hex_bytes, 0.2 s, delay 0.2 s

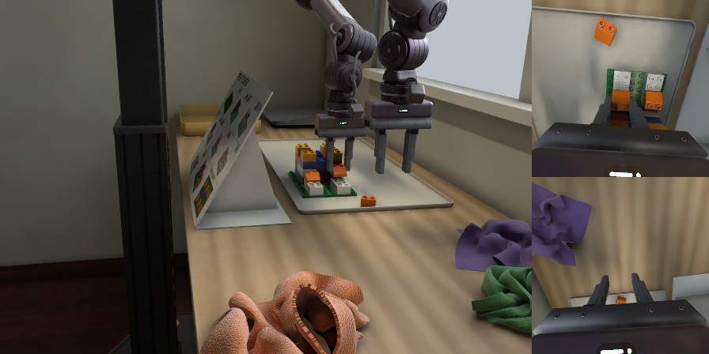R 235 258 922, 0 100 0, -99 0 -14, 40. L 173 330 1181, 0 100 0, -99 0 -14, 30. Base. Camera 394, 0 29 96, 100 -1 0

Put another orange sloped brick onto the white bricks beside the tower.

800800800800800800A1C7FF800836800800800FFF800800800
